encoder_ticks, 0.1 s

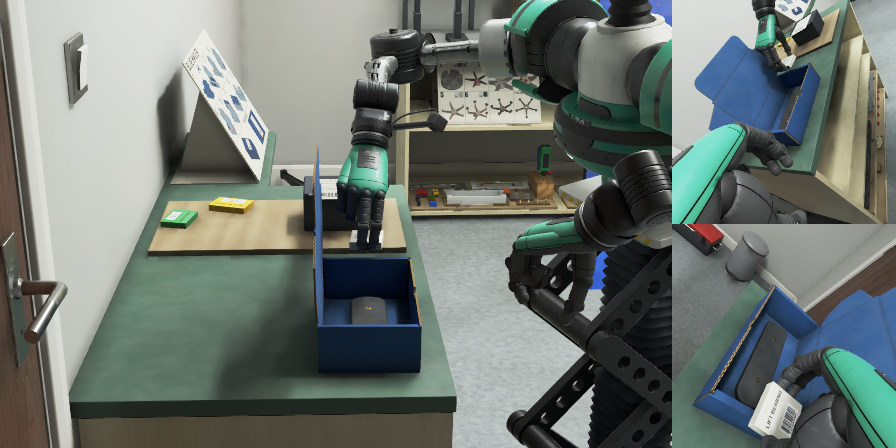R joints 86 48 -84 115 75 -55 1, 472 -41 111, 9 -5 -99, 43 90 -1, 45, tips 15 17 124, 24 77 125, 7 77 126, -10 42 56, -22 42 51. L joints 41 99 -38 100 140 -69 -78, 412 385 169, 5 -13 -99, -31 94 -14, 44, tips 14 -17 124, 24 -77 125, 6 -76 125, -10 -40 66, -22 -39 60. Torso joints 231. Base. Camera 1027 1343 682, -32 -88 -35, -94 34 -1
3028,2596,1096,3354,2900,1425,2065,45,15,17,124,24,77,125,7,77,126,-10,42,56,-22,42,51,2509,3170,1614,3189,3643,1267,1160,44,14,-17,124,24,-77,125,6,-76,125,-10,-40,66,-22,-39,60,231,0,0,2048

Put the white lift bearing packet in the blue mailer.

3043,2460,1078,3250,2862,1427,2120,30,15,34,121,23,72,124,6,65,123,-10,42,56,-21,42,51,2508,3169,1613,3188,3643,1267,1159,44,15,-18,124,24,-77,125,6,-76,125,-10,-40,65,-21,-39,59,232,0,0,2048
